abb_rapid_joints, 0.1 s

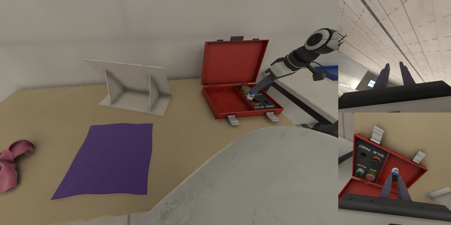R joints 43 125 -68 91 127 -50 -25, 278 -700 158, 39 -9 -91, 24 97 1, 19. L joints -36 69 82 92 22 -100 82, 189 857 318, -2 79 -62, -77 -41 -49, 36. Torso joints 382. Base. Head -38 45. Camera 134 -50 504, 56 -44 -70, -62 -79 0
T_ROB_R: MoveAbsJ [42.7,125.1,-68.3,91.3,126.6,-49.5,-24.6], vmax, fine, tool0;
T_ROB_R: g_MoveTo 18.5;
T_ROB_L: MoveAbsJ [-36.2,69.2,81.9,91.8,22.1,-100.0,82.2], vmax, fine, tool0;
T_ROB_L: g_MoveTo 35.8;
Set_torso [381.8];
Set_base [0.0,0.0,0.0];
Set_head [-38.0,44.6];

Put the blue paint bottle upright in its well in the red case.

T_ROB_R: MoveAbsJ [42.6,122.4,-69.5,81.3,126.9,-51.0,-23.4], vmax, fine, tool0;
T_ROB_R: g_MoveTo 11.8;
Set_base [-0.1,0.0,0.0];
Set_head [-37.9,44.6];
